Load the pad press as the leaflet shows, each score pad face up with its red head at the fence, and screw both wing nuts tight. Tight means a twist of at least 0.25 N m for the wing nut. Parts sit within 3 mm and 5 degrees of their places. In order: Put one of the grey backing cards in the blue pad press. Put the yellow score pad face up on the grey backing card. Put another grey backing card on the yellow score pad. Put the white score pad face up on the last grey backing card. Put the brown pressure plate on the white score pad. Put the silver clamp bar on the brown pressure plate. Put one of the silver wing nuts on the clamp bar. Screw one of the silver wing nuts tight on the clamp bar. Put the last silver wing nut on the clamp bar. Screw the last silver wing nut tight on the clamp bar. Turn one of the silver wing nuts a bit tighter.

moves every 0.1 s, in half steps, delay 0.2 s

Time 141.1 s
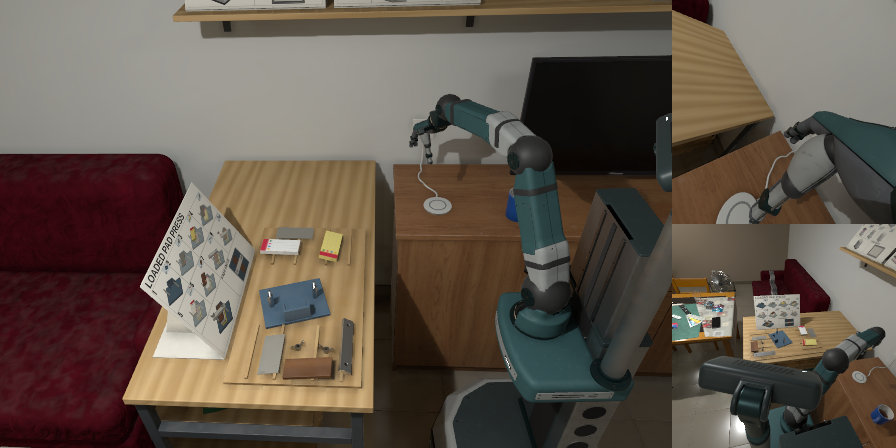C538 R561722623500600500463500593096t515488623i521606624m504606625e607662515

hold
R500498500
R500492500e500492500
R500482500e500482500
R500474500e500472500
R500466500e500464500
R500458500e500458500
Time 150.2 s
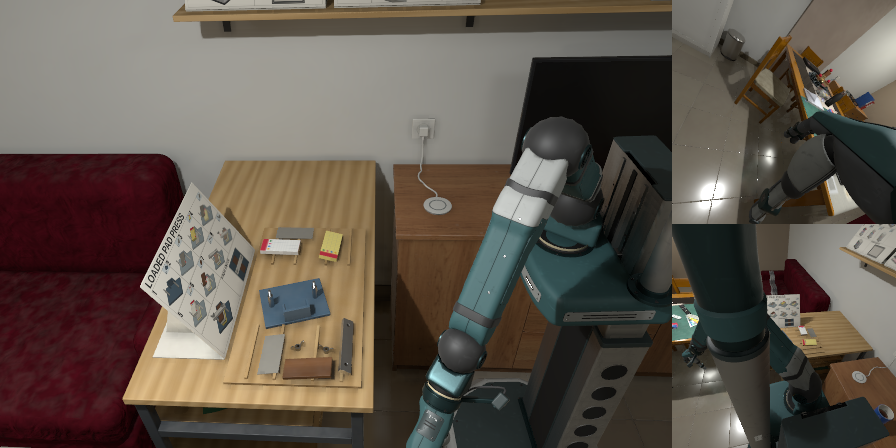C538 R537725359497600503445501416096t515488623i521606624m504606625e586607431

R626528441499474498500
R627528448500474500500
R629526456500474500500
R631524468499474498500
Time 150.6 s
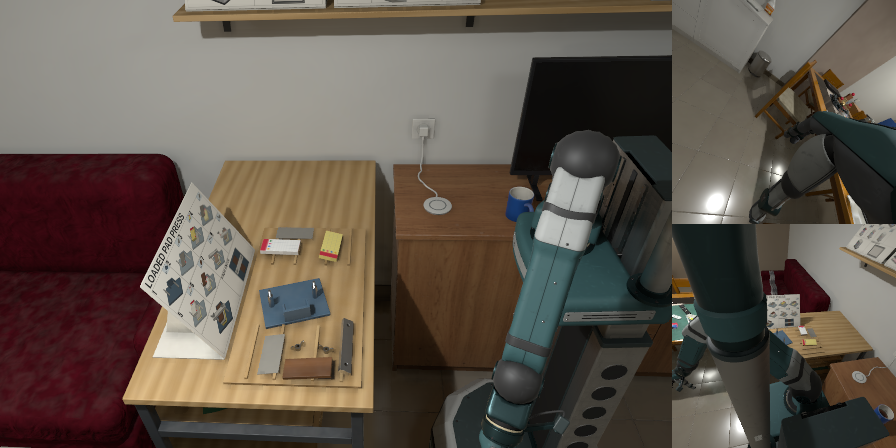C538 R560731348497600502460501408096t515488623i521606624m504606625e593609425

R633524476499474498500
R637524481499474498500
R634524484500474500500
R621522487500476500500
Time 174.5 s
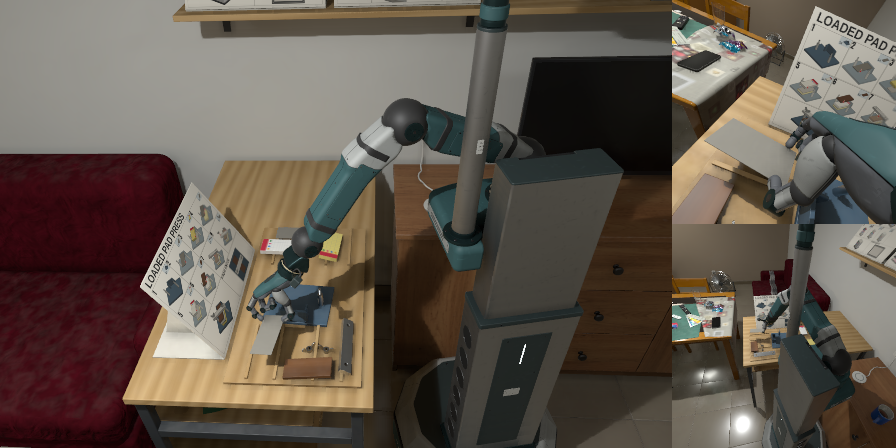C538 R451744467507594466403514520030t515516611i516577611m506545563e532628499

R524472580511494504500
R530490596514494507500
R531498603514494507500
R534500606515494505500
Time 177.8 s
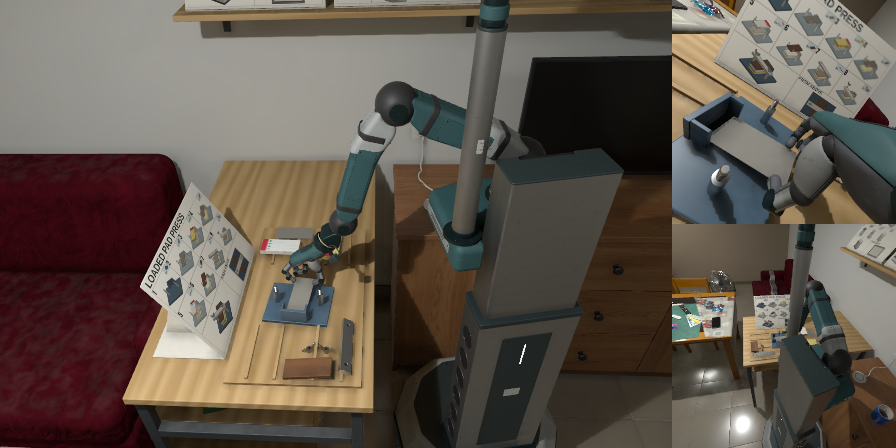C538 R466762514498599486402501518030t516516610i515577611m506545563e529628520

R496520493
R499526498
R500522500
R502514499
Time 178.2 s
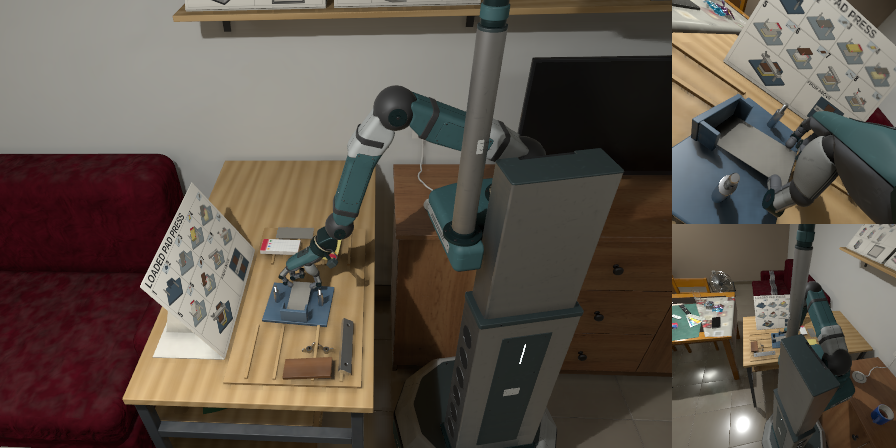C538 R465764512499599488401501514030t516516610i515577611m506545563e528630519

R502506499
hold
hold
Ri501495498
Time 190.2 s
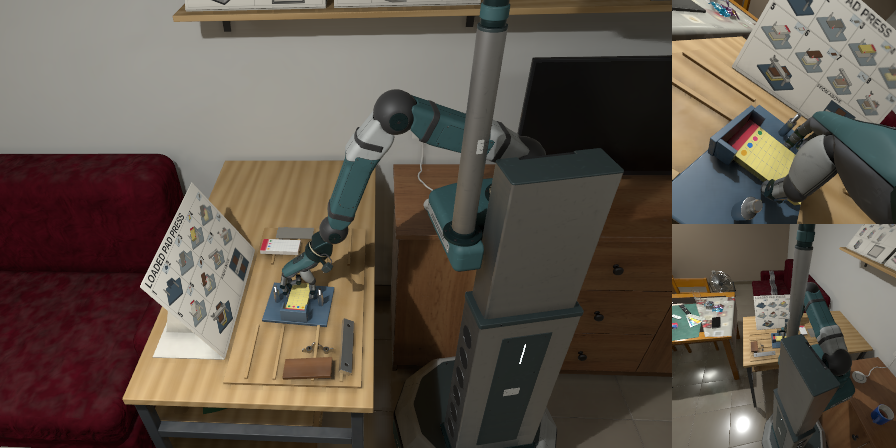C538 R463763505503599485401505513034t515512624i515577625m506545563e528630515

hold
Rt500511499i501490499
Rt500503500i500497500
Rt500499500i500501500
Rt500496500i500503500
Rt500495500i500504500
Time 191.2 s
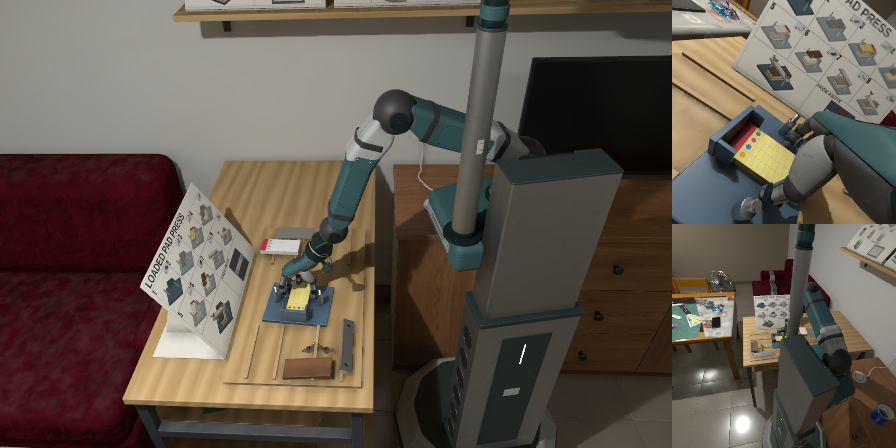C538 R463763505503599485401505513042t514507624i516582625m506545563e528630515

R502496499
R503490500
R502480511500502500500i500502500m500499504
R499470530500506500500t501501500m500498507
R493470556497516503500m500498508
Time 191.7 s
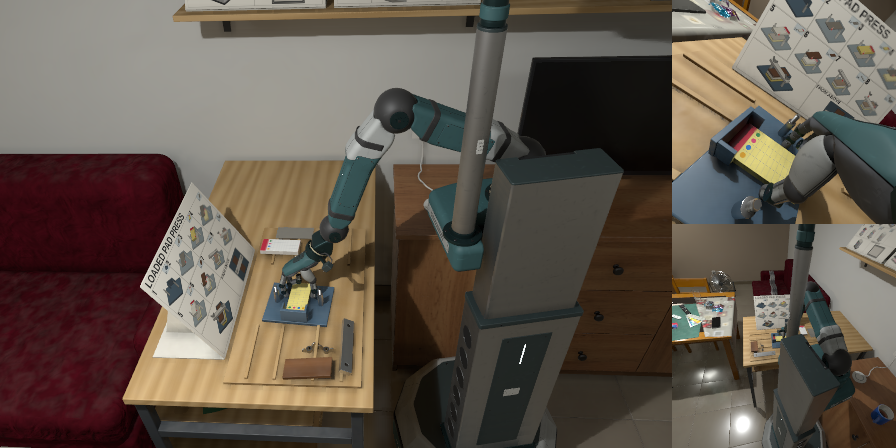C538 R464762505504599485401506513041t514508624i516583625m506545563e528630515

R486478578492524507500m500500506
R479488595489534509500t500501500m500500504
R473494606486540512500m500501503
R471500610485542513500m500500502
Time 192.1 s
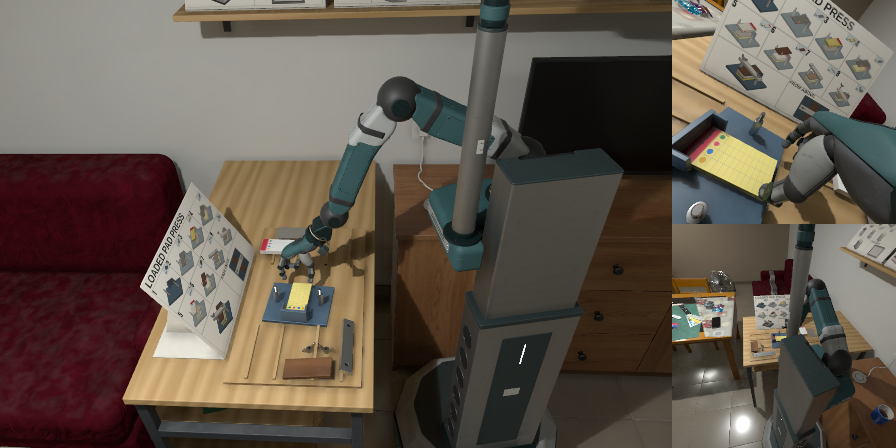C538 R461756518498598482404503527041t515508624i516585625m506543572e530626521

R471500613486542515500
R471498613485540516500
R473500612486538517500
R473500612486538517500
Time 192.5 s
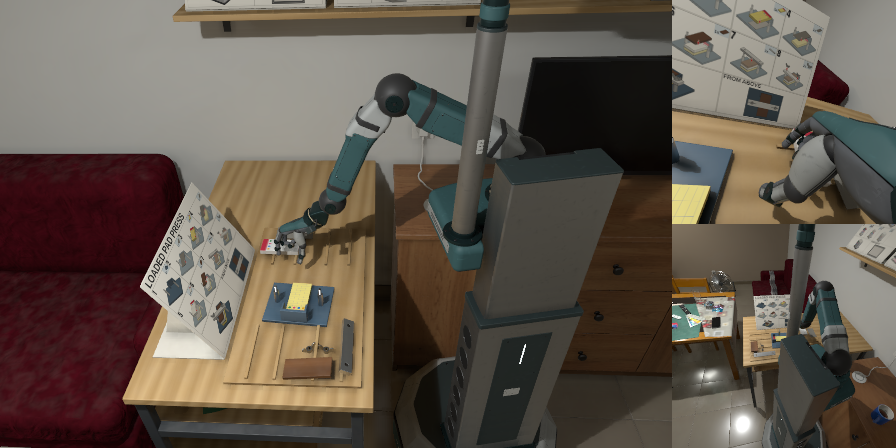C538 R454756541481595473417499555040t515509624i516585625m506543574e530629533

R471500610486536517500
R471500610486536517500
R474500610487534519500
R474500610487532519500
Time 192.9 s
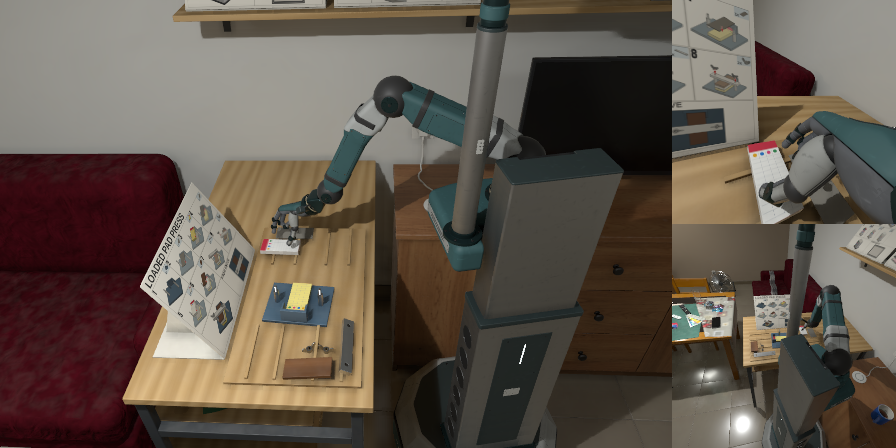C538 R445755567460587471438498579040t515509624i516585625m506543574e529637546

R473500609486532520500
R473500603486530520500
R477500595489526518500
R484500573493518514500
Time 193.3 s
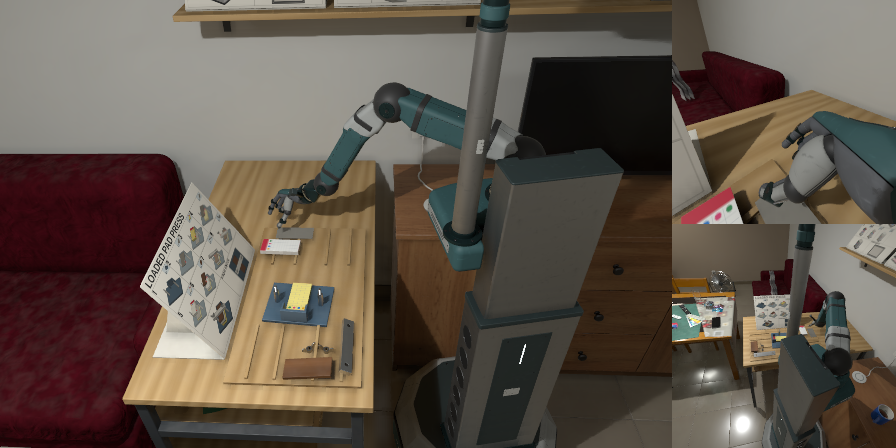C538 R438755589442577474459500591040t515509624i516585625m506543574e530646556

R490500546495512510500
R497500521
R501500507
R503500503501500502500
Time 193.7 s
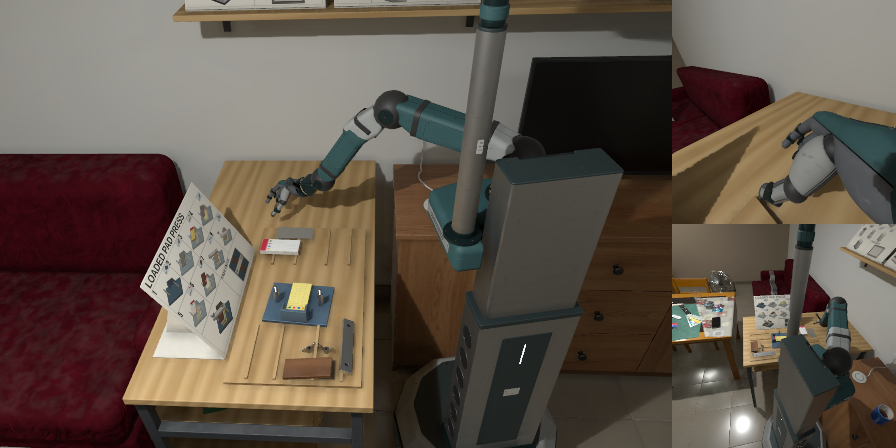C538 R435755600434571476468501595040t515509624i516585625m506543574e530651560

R501500502
hold
hold
hold
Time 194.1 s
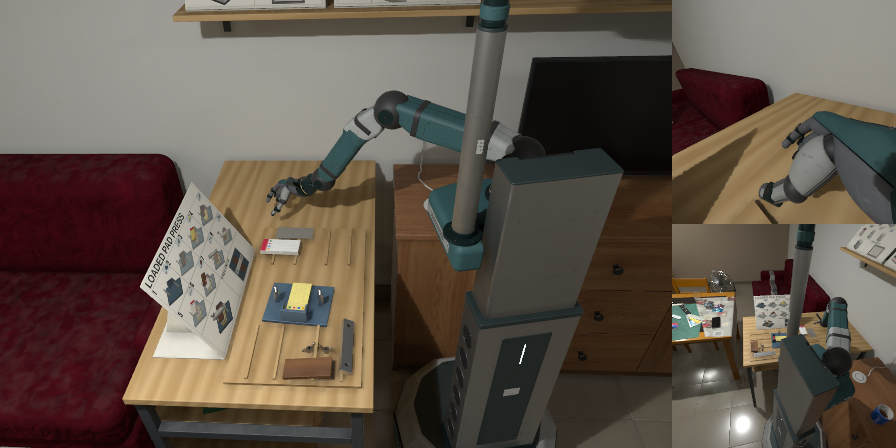C538 R435755600434571477468501595040t515509624i516585625m506543574e530651560

hold
R502500499
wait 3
Rt500499500i499501500
Rt500494501i499507501
Rt500487501i500514500
Rt500482499i500517498
Rt500485498i500513498
Ri500508498
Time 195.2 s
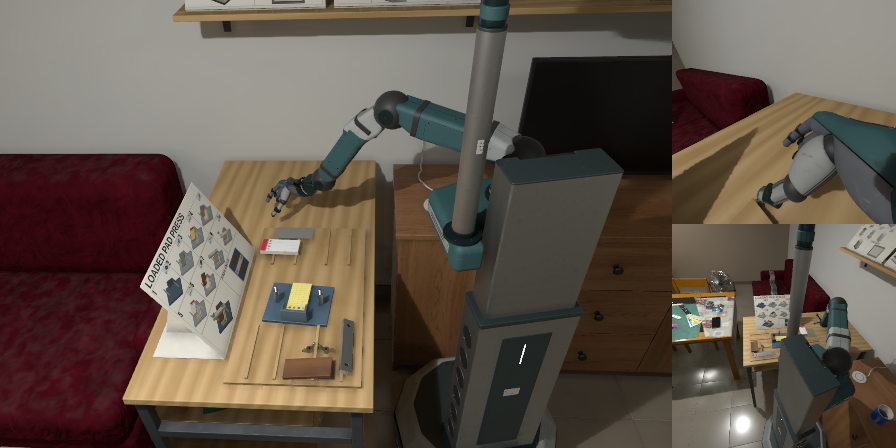C538 R435755600434571477468501595050t515503625i515592626m506543574e530651560

hold
hold
hold
B499500499
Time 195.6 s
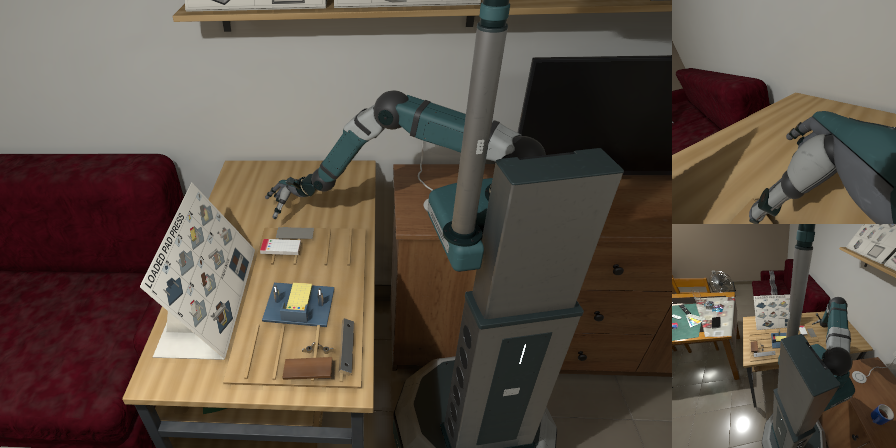C538 R435755600434571477468501595072t515488623i515606624m506543574e530651560

B494500496
B484500489
R500498497 B473500482
B462501475
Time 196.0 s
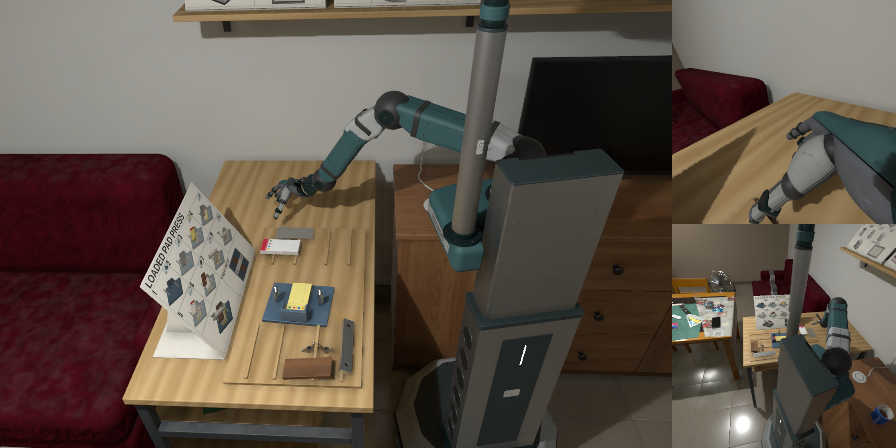C538 R436755600433571477468501595072t515488623i515606624m506543574e531651559

R502498499 B453501468
B446502464
B441502460
R501500502 B437502458
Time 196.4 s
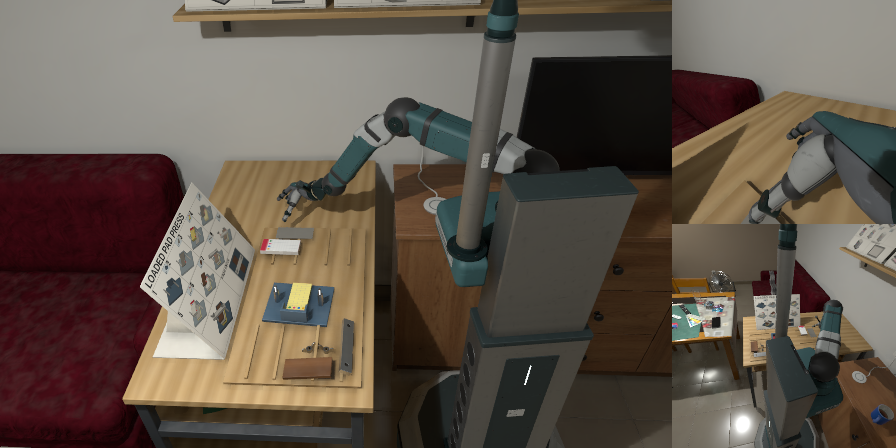C538 R446755596432571483476501597072t515488623i515606624m506543574e536651549

R501500502 B433503456
B432503455
B434503457
B438502460
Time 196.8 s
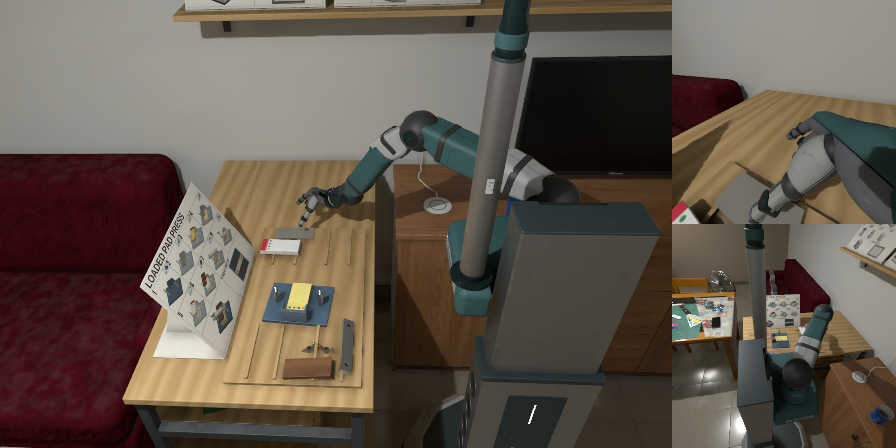C538 R464755587430571493491501600072t515488623i515606624m506543574e547651526

B443502463
B449502466
B457502471
B466501479
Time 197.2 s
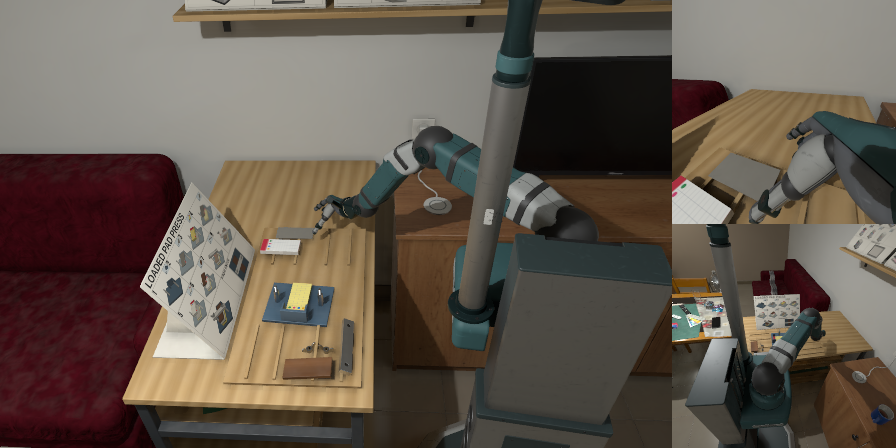C538 R476755578430571502503500600072t515488623i515606624m506543574e552651507

R498502501 B476501486
R497500500 B488500493
hold
hold
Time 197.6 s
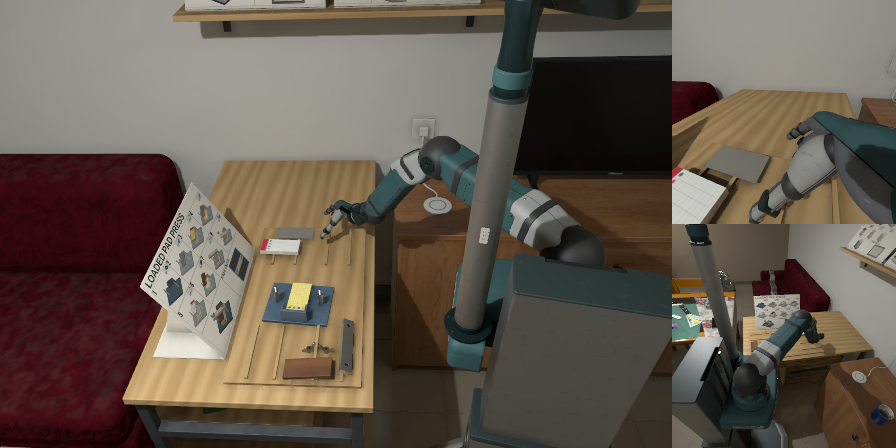C538 R481755573430571505507500600072t515488623i515606624m506543574e553651500

hold
hold
B500500500
hold
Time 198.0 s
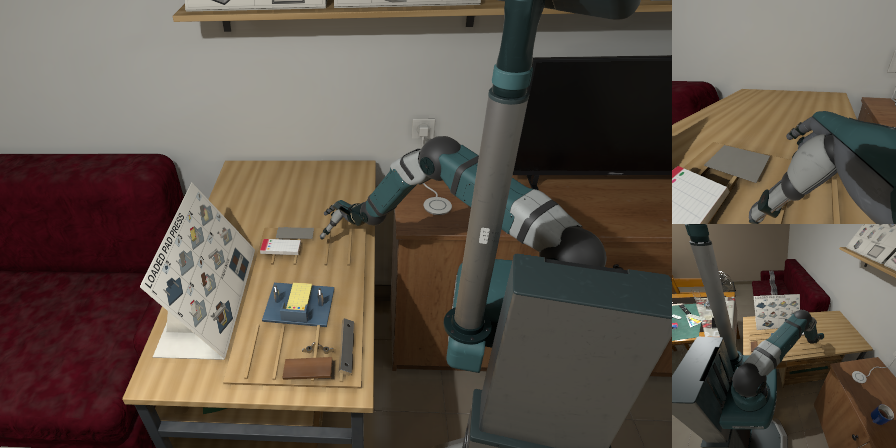C538 R480755573430571505507501600072t515488623i515606624m506543574e553651499

hold
hold
R484502503t500515502i500489502
R465506509501498502500t500516501i500484501
R441510514501496502500t500514499i500484497
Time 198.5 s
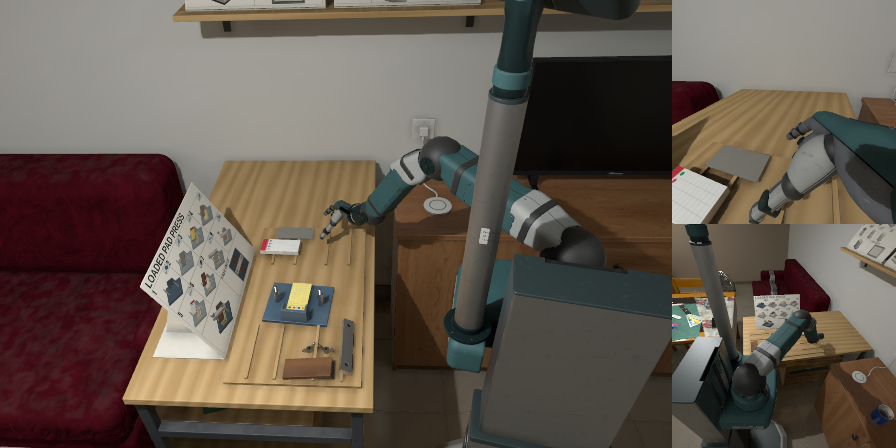C538 R480755573430571505507501600072t515488623i515606624m506543574e553651499

R425510518501494504500t500509493i500488490
R434510515t500505493i500495493
R455506510501496502500t500503494i500496493
R478502506t500503493
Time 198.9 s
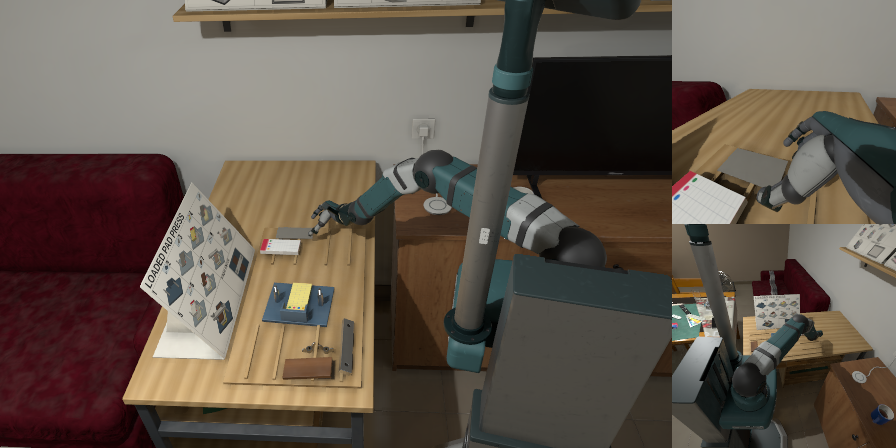C538 R468757576428570503504500600044t515505623i515586621m506543574e549661498

Rt500504499i500497500
Rt500502497i500500499
R501498502
hold
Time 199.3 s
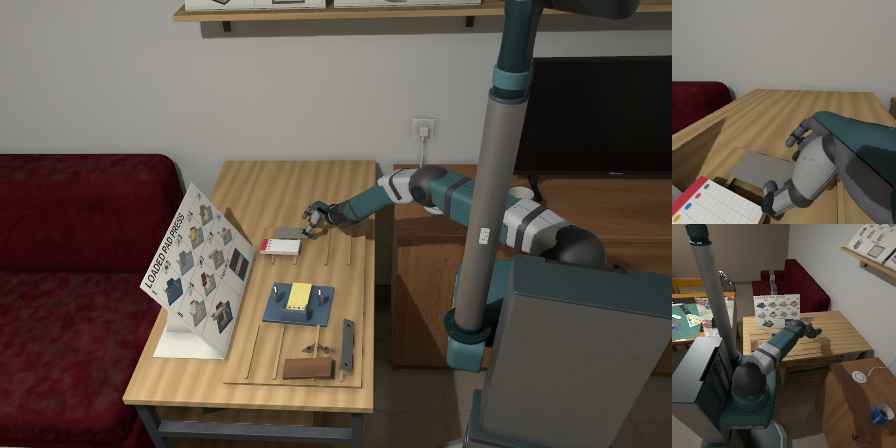C538 R462758577428569502502500600037t515510615i515582615m506543574e548668497

hold
hold
R498498501
hold
R500500500
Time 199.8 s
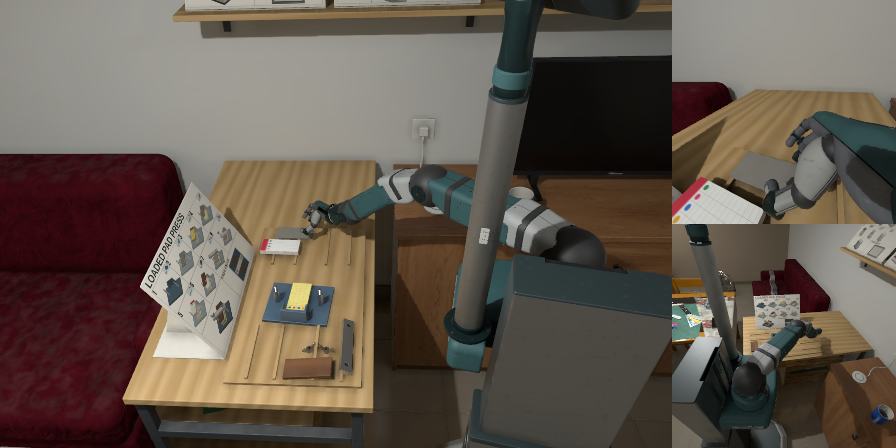C538 R462758577428569502502500600037t515511613i515582614m506543574e548668497

hold
hold
R500510500
R500522500
R502532499
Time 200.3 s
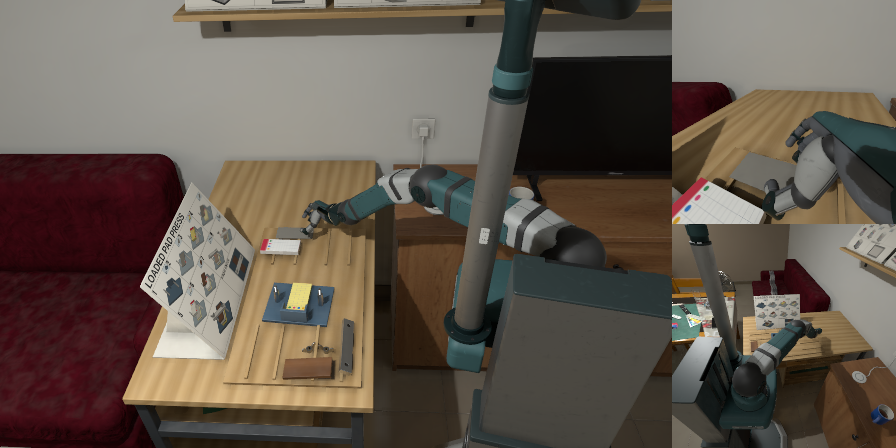C538 R462758578428569502502500600037t515511613i515582614m506543574e548668497

R503536500
R501530502
R501522502
R500514500
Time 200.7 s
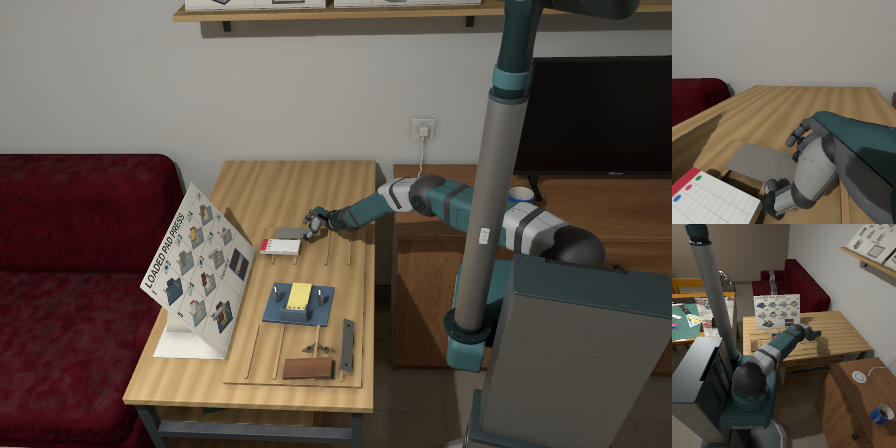C538 R462765578428569502502500600037t515511613i515582614m506543574e548677497

R500508500
hold
hold
Rt500504495i501495494
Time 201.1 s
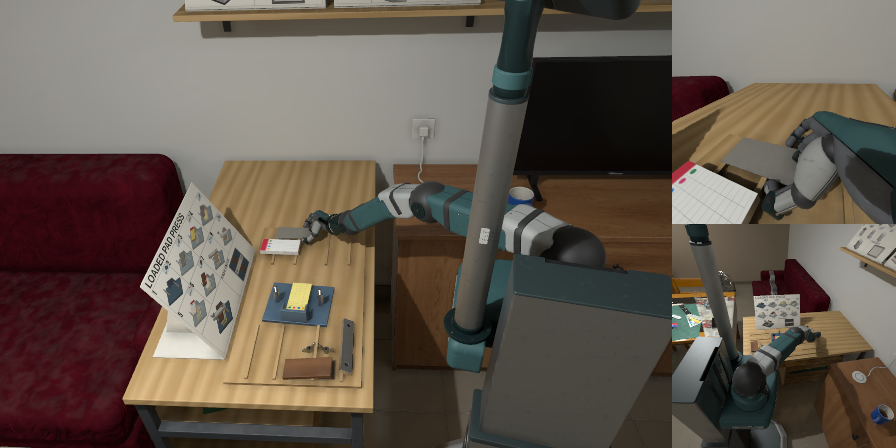C538 R462768578428569502502500600037t515511613i515582614m506543574e549679497

Rt500507497i500497499
Rt500503500i500497500m500500499
Rt501502496i501497497m500500501
Rt501505497i501495498
Rt499500500i500499500m500500499
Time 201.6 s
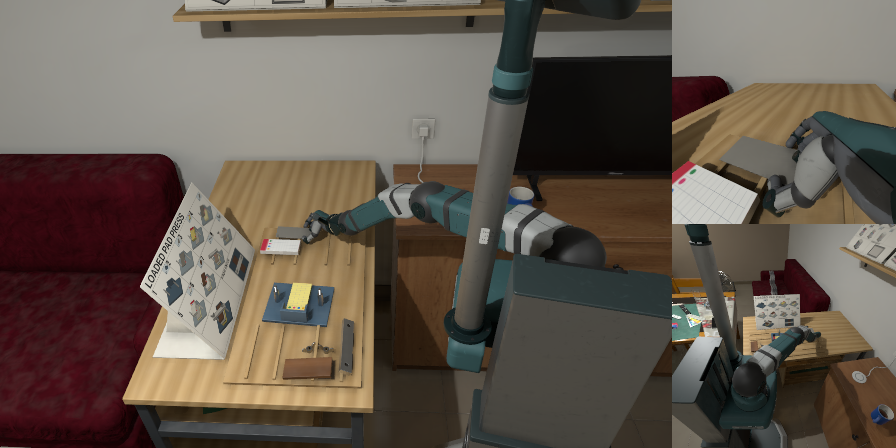C538 R462768578428569502502500600030t515516611i515579612m506543574e549679497

Rt499504502i500497501m500500497
Rt500506501i501494499
Rm500500497
Rm500500497
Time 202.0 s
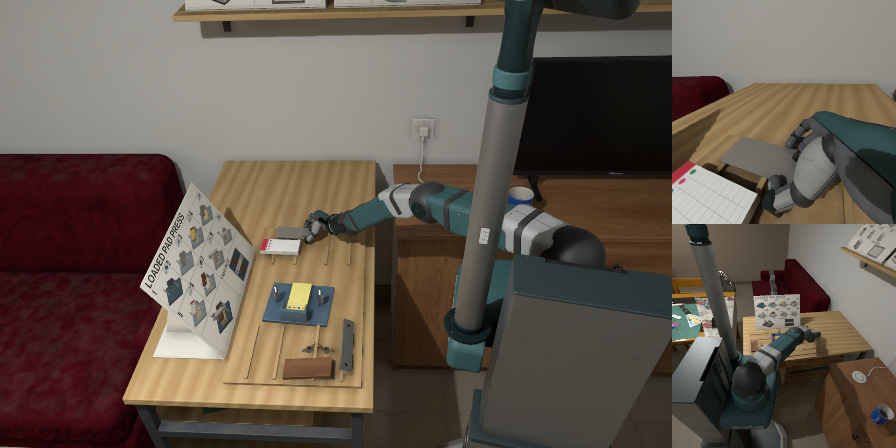C538 R462768578428569502502500600030t515516610i516578611m506543573e549679497

Ri500494498m500500497
Rm500500497
Rm500500497
R502496499m500500497
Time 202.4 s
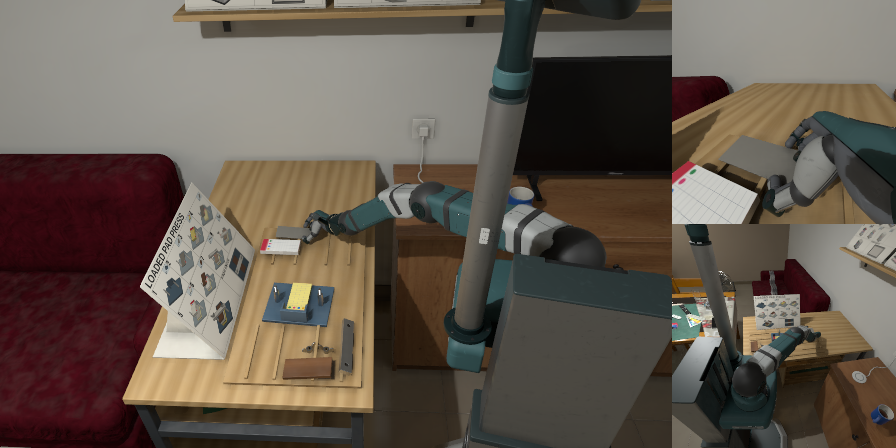C538 R462768578428569502502500600030t515516611i516578611m506543569e549679497

R502488499
R500478500m500500497
R500472500
R500466500
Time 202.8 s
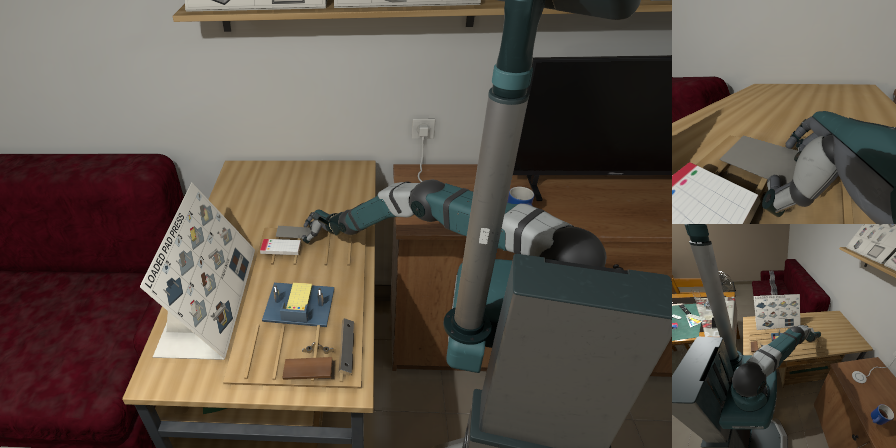C538 R462766578428569502502500600030t516516611i515578611m506543566e548678497

R502468499m500501499
R500478500
hold
R500500500
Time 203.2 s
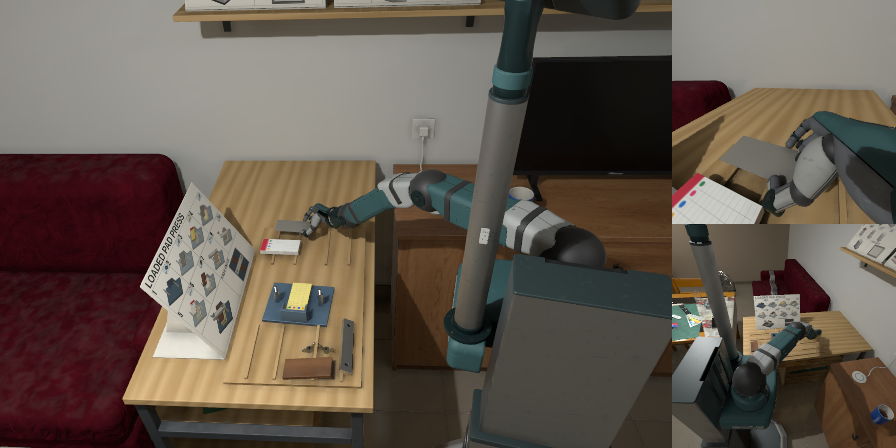C538 R462760578428569502502500600030t516516611i515578611m506544564e548670497

hold
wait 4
R500500497
hold
R500500500
